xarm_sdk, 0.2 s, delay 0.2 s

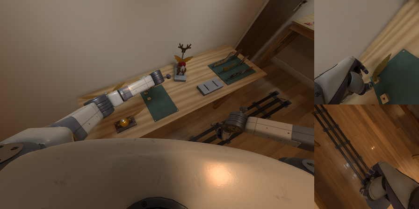R 318 -353 58, 41 32 -86, -53 -68 -50, 22, tips 15 21 124, 15 73 126, 7 43 74, -10 40 66, -22 39 59. L 594 107 78, -12 21 -97, -87 -49 0, 15, tips 15 -26 124, 15 -68 125, 6 -43 74, -10 -40 66, -22 -39 59. Base. Head 3 62. Camera 114 4 718, 47 2 -88, 5 -100 0
right.set_servo_cartesian([317.6, -352.9, 57.8, -149.6, -6.4, -41.3])
right.set_gripper_position(196)
right.move_thumb(15.1, 21.0, 124.0)
right.move_index(15.3, 72.8, 125.7)
right.move_middle(6.6, 43.4, 73.7)
right.move_ring(-10.1, 40.2, 65.9)
right.move_little(-21.6, 39.1, 59.4)
left.set_servo_cartesian([594.1, 107.4, 77.9, 179.9, 14.1, -60.6])
left.set_gripper_position(132)
left.move_thumb(15.1, -25.8, 124.3)
left.move_index(15.1, -68.3, 125.4)
left.move_middle(5.9, -43.1, 74.0)
left.move_ring(-9.9, -40.3, 66.0)
left.move_little(-21.6, -38.8, 59.1)
base.move(0.0, 0.0, 0.0)
head.move(3.1, 61.9)

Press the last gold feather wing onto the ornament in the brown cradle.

right.set_servo_cartesian([332.0, -448.7, 92.0, -167.3, -21.8, -32.4])
right.set_gripper_position(201)
right.move_thumb(15.2, 20.8, 124.0)
right.move_index(15.2, 72.5, 125.7)
right.move_middle(6.6, 43.4, 73.9)
right.move_little(-21.2, 39.2, 58.8)
left.set_servo_cartesian([594.0, 107.0, 77.8, 179.9, 14.1, -60.7])
left.set_gripper_position(129)
left.move_thumb(15.3, -25.9, 124.3)
left.move_index(14.7, -68.6, 125.3)
left.move_middle(5.8, -43.3, 74.3)
left.move_ring(-10.0, -40.2, 65.6)
left.move_little(-21.4, -38.9, 59.1)
base.move(0.1, -0.1, 0.0)
head.move(3.0, 61.8)
